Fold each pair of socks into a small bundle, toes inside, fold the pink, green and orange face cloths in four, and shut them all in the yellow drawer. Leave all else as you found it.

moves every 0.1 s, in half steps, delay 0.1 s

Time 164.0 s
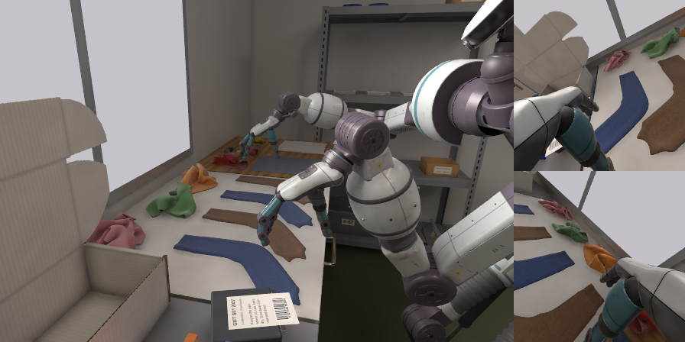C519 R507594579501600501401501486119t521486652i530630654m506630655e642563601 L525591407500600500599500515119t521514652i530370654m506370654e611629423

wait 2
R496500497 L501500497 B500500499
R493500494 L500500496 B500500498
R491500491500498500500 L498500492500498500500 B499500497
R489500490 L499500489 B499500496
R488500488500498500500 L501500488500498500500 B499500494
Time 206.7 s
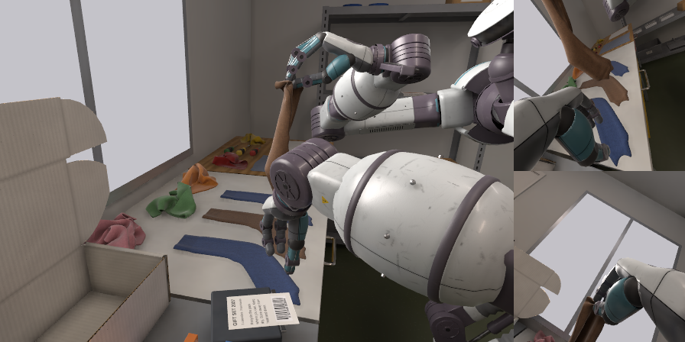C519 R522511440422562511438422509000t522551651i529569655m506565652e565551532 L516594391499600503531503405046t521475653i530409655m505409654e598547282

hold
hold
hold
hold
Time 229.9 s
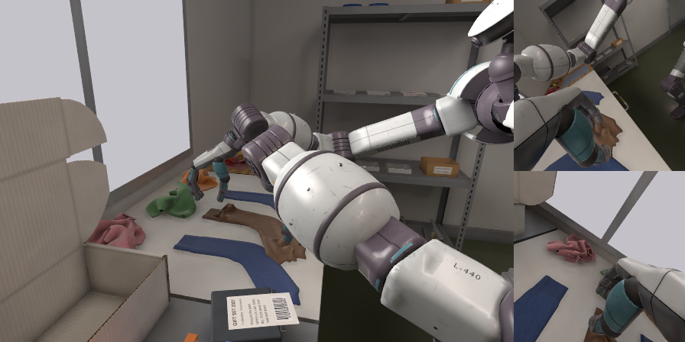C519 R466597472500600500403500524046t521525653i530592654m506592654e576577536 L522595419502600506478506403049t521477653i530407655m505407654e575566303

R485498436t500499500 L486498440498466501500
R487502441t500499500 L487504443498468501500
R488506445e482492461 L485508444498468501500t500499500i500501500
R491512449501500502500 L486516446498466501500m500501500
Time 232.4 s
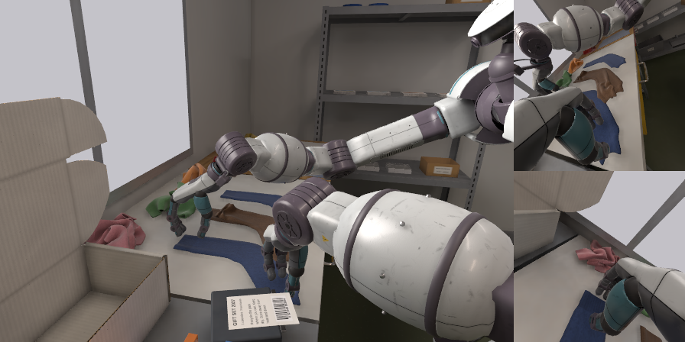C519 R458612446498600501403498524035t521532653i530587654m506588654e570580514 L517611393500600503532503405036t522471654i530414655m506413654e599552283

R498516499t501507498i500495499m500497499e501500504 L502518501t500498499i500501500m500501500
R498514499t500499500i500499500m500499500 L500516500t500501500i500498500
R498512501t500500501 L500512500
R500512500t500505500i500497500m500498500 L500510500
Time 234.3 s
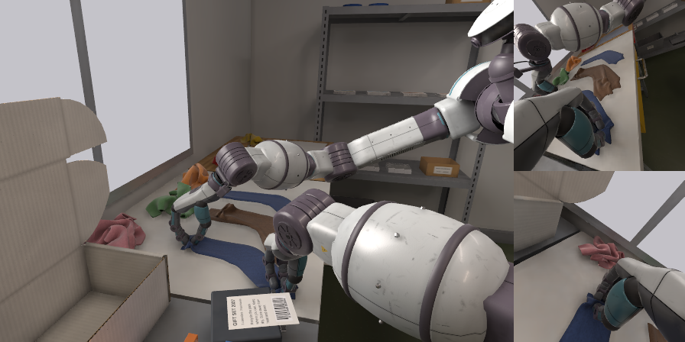C519 R458618446498600501403498524002t523551648i530570651m506578652e571582514 L517616394499600502532502405000t523446648i530428651m506424652e598555284

R506500498t501510497i499492498m500496500 L500500506i499508498m500504500
R504500499t501510497i499490497m500497500 L497500505t501491497i499509498m500504500
R504502499t501511497i499489497m500497500 L497500505t501490497i499510497m500503500
R504502499t502512496i500488496m500496499 L497502505t502489497i500511497m500503500
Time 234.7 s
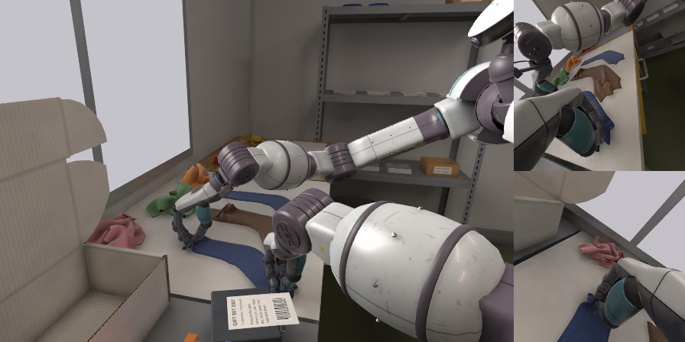C519 R460617446498600501403498524000t522553649i529570652m506573652e571582515 L517616395499600502532502405000t522445648i529429652m506429651e597556285

R506502498t502513496i500487496 L499502504t502488496m500503500
R506502498t502514495i500486496m500497500 L499502504t502488495i500513496m500504499
R506502498i500486495m500497500 L499502504t502486495m500504499
R506502498t502515494i499485495m500497500 L497502505i500513495
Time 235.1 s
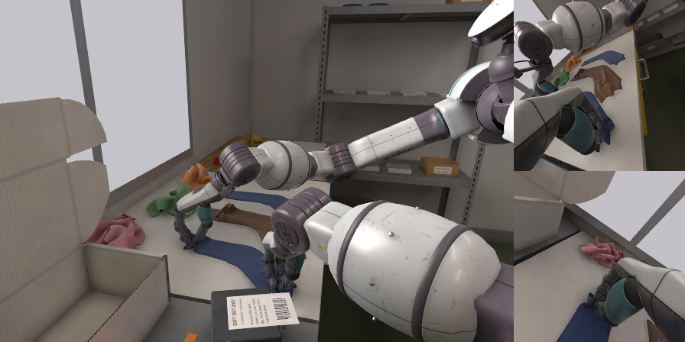C519 R461617445498600501403497524000t522553650i530570653m506570652e572583515 L517616396499600502532503405000t522444649i530430653m506432652e597556285

Rt502516494i499484494m500497499 L497502505i500512495
R502502499m500497499 Lt502486494i499513495m500504499
R502504499t502517493m500497499
Ri499483494 Lm500505499
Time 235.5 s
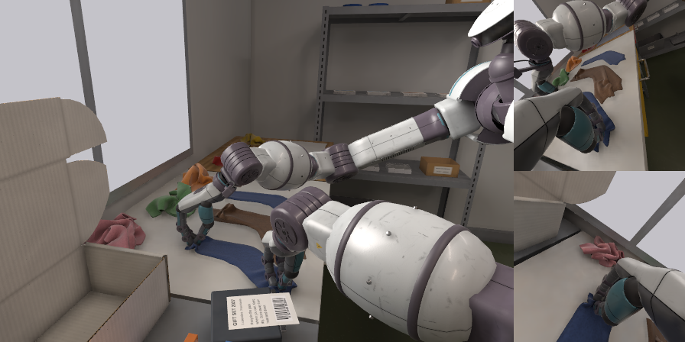C519 R461617445498600501403497524000t522553650i530569654m506568652e572583515 L516616397499600502532502405000t522443649i530432652m506432652e596557286

Rt502517493m500497499 Li500513495
Lt503486494m501505498
R498504501t502519493i500483493m500497499
hold
Li498513495
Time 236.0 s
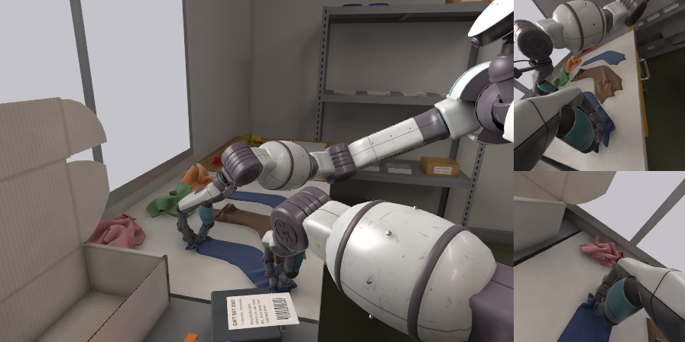C519 R462617445498600501403497524000t522553651i530569654m506567652e572583515 L516616397499600502532502405000t522443649i531432653m506433653e596557286

Ri499482493m501497499
Rt502519492
Rm500496499
L498502501
R500498500t503520492 L499496502
R502490499i500481493 L499488504
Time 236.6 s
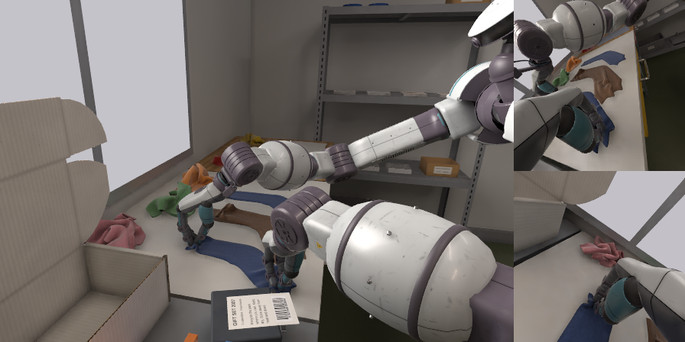C519 R462617445497600501403497524000t522553651i529569655m506566652e572583515 L516616397499600502532502405000t522443649i530431653m506433653e596557286

R506478498 L498478507
R508468498i499481492m501496498 L498470507
R510464497t503521491i498481492 L498464509
R510466497 L498464509e490490503
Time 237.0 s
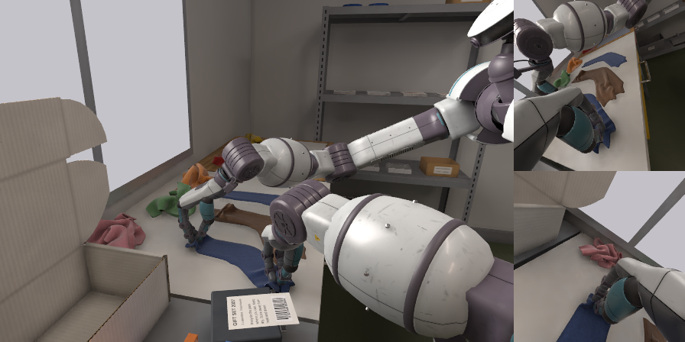C519 R463612445498600501403497524000t521553651i530568655m506566652e571581516 L516611398499600502533502405000t522443649i529431653m506433653e595556286

R510468497 L498464509
R508466498 L498466507
R508472498e496486507 L500474506
R506478498 L499480504
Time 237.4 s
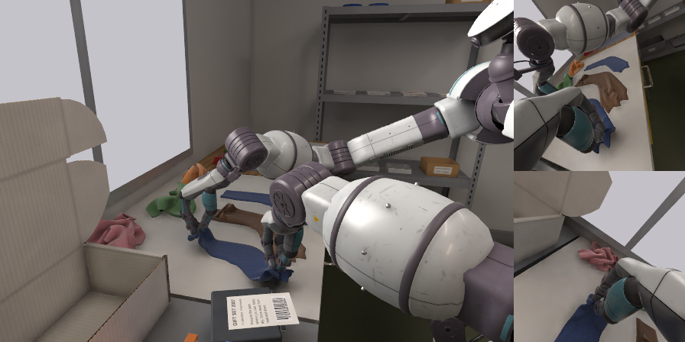C519 R465606444498600501403497524000t522553651i531568655m506566652e570579517 L516604400499600502533502405000t522443649i529431653m506433653e593555287

hold
L498496501
hold
R500500500 L500500500
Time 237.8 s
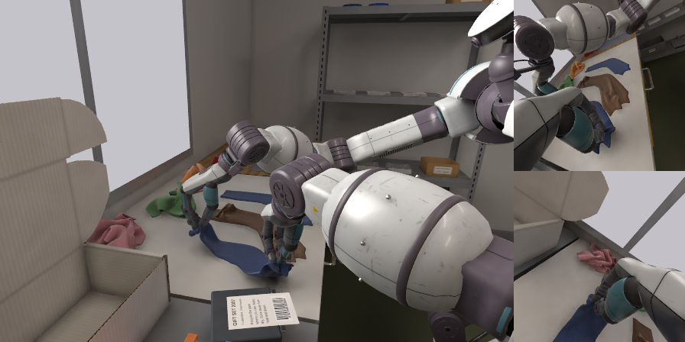C519 R465604444498600501403498524000t522553651i531568655m506566652e570578517 L516602400499600502533502405000t522443649i529431653m506433653e593555287

hold
hold
hold
hold
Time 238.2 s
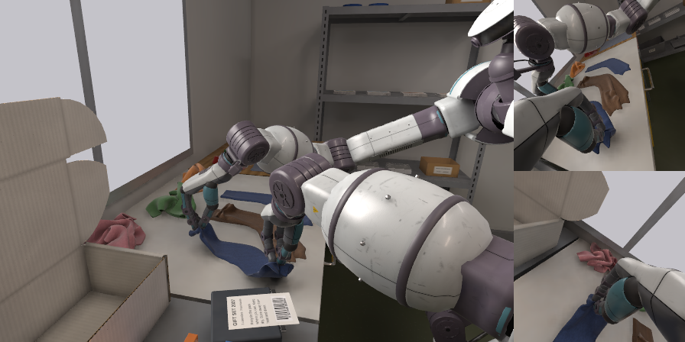C519 R465604444498600501403498524000t522553651i531568655m506566652e570578517 L516602400499600502533502405000t522443649i529431653m506433653e593555287

hold
R500498500 L500498500
R500488500 L498488501
R500474500 L496476501
R502460499 L497460503
R504452499 L497452503
